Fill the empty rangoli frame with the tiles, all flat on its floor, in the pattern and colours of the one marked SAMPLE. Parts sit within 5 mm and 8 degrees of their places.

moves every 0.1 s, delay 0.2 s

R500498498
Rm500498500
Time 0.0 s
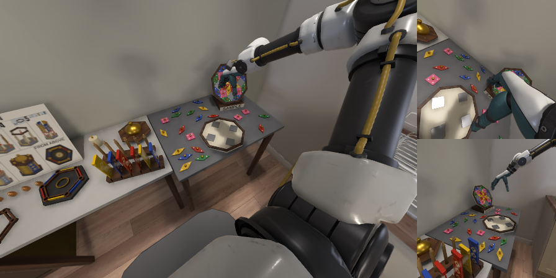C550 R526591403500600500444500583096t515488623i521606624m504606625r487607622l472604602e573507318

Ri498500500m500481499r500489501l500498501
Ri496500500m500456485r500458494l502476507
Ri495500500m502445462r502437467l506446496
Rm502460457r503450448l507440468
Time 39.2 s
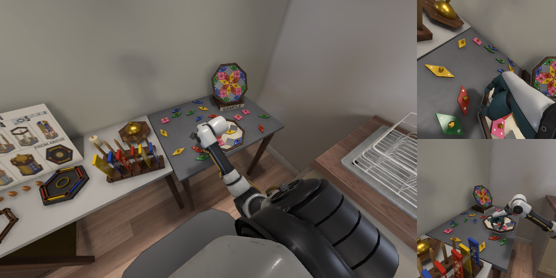C550 R493648370498600503450497587017t515525624i515570625m506543574r490540566l479539560e538631281

R496505496
hold
hold
R499503499t500505500i500496500
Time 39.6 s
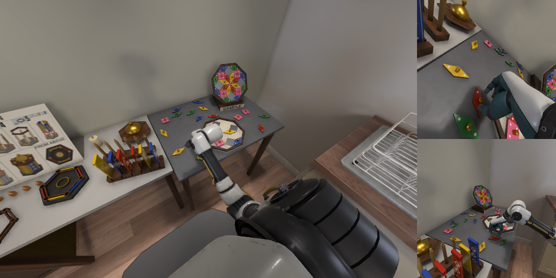C550 R490653367498600503447497585017t515525624i515570625m506543574r490540566l479539560e536632278

R499507499
R500509498t500505500i500496500
R500507499t500504500i500496500
R500504499t500504500i500496500
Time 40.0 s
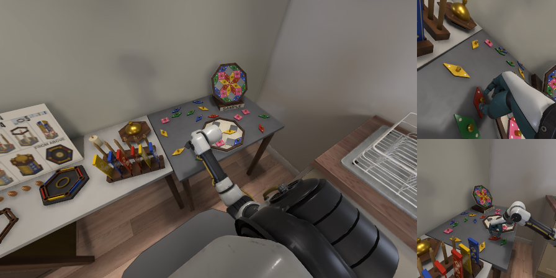C550 R490655367498600503447497585010t515529624i515566625m506543574r490540566l479539560e536632277

Rt500504500i500495500
Rt499504500i500495500
Rt500504500i501495500
Rt500505500i501495500
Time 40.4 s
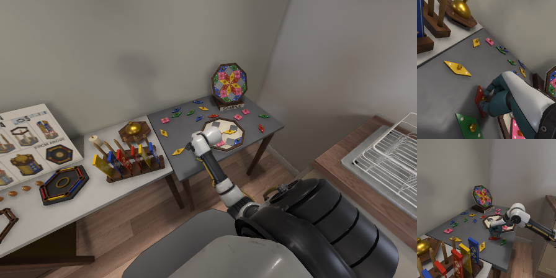C550 R490657367498600503447497585003t515534625i515561625m506543574r490540566l479539560e536632277

Rt500502499i500497499
Rt501506497i501493497m500500498r500500498l500500498
Rt501509497i501492497m500500497r500500497
Rm500500497r500500497l501500497
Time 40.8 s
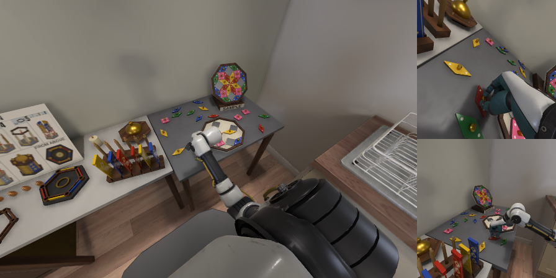C550 R490657367498600503447497585001t515535624i516559625m506544574r490540565l479539559e536632277

R499496499m500500497r500500497
R499492499m500500497r500500497l501501498
R499486499m500500497r500500497l500500498
R500480499
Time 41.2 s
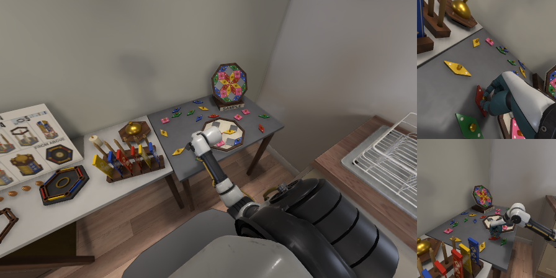C550 R489656367498600503447497585000t515536624i516559625m507544570r490540562l479540556e536632277

R504476502m500500497r500501497l500500498
R511474505500502500500
R522478510500504500500m500500497r500501497l500501498
R533482516500506500500
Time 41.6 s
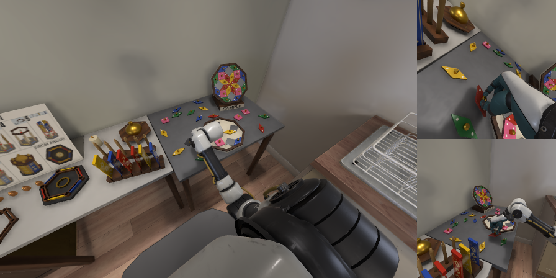C550 R491648368498600503448497585001t515536624i516559625m507544566r490541558l479540553e538631281

R542488520500507500500m500500497r500501498l500501498
R549493524500508500500
R551497525500509500500
R552498526500510500500m500501499r499501499l500501499
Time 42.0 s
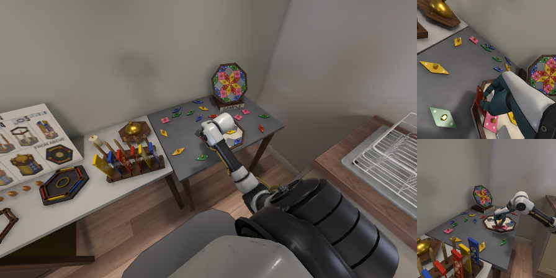C550 R510643377499600503457497590001t515536624i516559625m507544563r490542556l478541551e556626290

R550499524500509500500
R546500523500508499500
R538504519500507499500
R528509514501505500500
